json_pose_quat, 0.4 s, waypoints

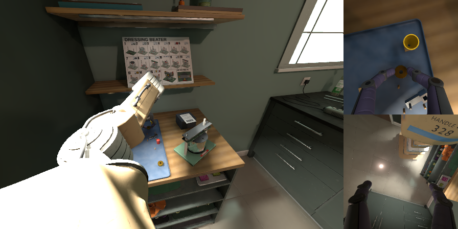R 256 -202 426, 0 0 -100, 0 100 0, 126, tips 0 -74 146, 0 74 147. L 264 777 37, 13 25 -96, 89 -46 1, 24, tips 0 21 146, 0 -19 146. Base. Head 61 31. Camera 62 83 567, 42 75 -52, 87 -49 0
{"right": {"position": [0.256, -0.202, 0.426], "rotation": [0.001, 0.000, -1.000, 0.001], "gripper": 0.126, "thumb": [0.000, -0.074, 0.146], "index": [0.000, 0.074, 0.147]}, "left": {"position": [0.264, 0.777, 0.037], "rotation": [0.071, -0.845, -0.516, -0.123], "gripper": 0.024, "thumb": [0.000, 0.021, 0.146], "index": [0.000, -0.019, 0.146]}, "base": [0.000, 0.000, 0.000], "head": [1.060, 0.543]}

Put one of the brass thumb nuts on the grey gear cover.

{"right": {"position": [0.256, -0.203, 0.426], "rotation": [0.000, 0.000, -1.000, 0.000]}, "left": {"position": [0.254, 0.758, 0.054], "rotation": [0.072, -0.845, -0.516, -0.121], "gripper": 0.009, "thumb": [0.000, 0.008, 0.142], "index": [0.000, -0.002, 0.139]}, "head": [1.060, 0.540]}
